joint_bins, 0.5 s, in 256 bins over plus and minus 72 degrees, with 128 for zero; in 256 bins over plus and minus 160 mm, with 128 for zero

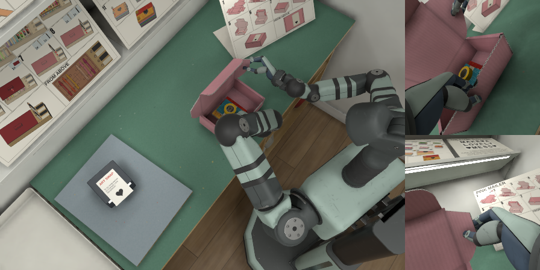R joints 54 48 99 111 -35 36 -58, 600 -95 954, 61 76 -20, 78 -55 30, 0, tips 14 35 104, 18 46 106, 4 44 104, -10 47 101. L joints 122 1 52 119 58 23 23, 453 28 839, 2 0 -100, -100 0 -2, 0, tips 14 -34 103, 17 -44 105, 4 -42 104, -10 -39 100. Torso joints 661. Base. Camera 38 464 2119, 34 -21 -92, -60 -80 -4

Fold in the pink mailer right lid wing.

128 127 127 127 125 128 125 0 128 128 128 128 128 128 128 129 128 128 128 128 128 128 128 128 128 128 128 2 128 128 128 128 128 128 128 128 128 128 128 128 128 128 128 128
